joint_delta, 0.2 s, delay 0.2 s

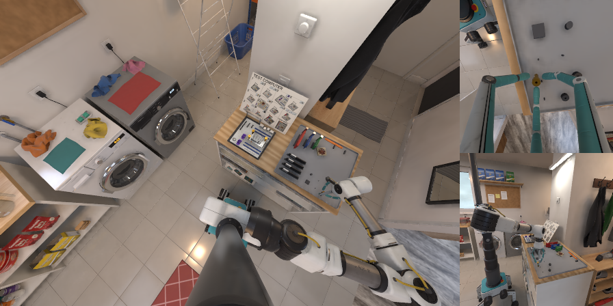R joints 63 95 -84 124 79 -72 83, 364 -504 45, 0 0 -100, 63 -78 0, 31, tips 0 -23 199, 18 11 199, -18 11 198. Torso joints 424. Base. Camera 33 9 1064, 34 14 -93, 37 -93 -1

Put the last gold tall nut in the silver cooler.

R499501499499499502499489t500507501i494497501m504498501 B500500500
